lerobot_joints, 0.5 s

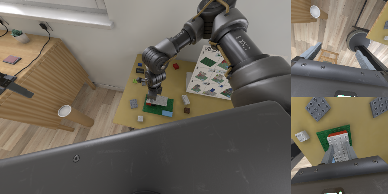R joints 95 13 -117 123 -66 -10 -48, 384 -116 68, 0 -1 -100, 91 -41 0, 38. L joints 148 58 -130 128 -83 29 132, 383 406 320, 0 0 -100, -33 -94 0, 110. Torso joints 749. Camera 113 -13 625, 45 -10 -89, -21 -98 0
{"right_j1.pos": 94.9, "right_j2.pos": 12.7, "right_j3.pos": -116.6, "right_j4.pos": 123.4, "right_j5.pos": -66.2, "right_j6.pos": -9.6, "right_j7.pos": -48.0, "right_grip.pos": 35, "left_j1.pos": 147.6, "left_j2.pos": 58.5, "left_j3.pos": -130.1, "left_j4.pos": 128.0, "left_j5.pos": -82.8, "left_j6.pos": 28.6, "left_j7.pos": 131.9, "left_grip.pos": 100, "t1.pos": 749.0}

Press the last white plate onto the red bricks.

{"right_j1.pos": 95.4, "right_j2.pos": 12.8, "right_j3.pos": -116.2, "right_j4.pos": 123.8, "right_j5.pos": -66.4, "right_j6.pos": -9.1, "right_j7.pos": -47.7, "right_grip.pos": 35, "left_j1.pos": 147.5, "left_j2.pos": 58.5, "left_j3.pos": -130.1, "left_j4.pos": 127.9, "left_j5.pos": -82.7, "left_j6.pos": 28.5, "left_j7.pos": 131.9, "left_grip.pos": 100, "t1.pos": 750.2}
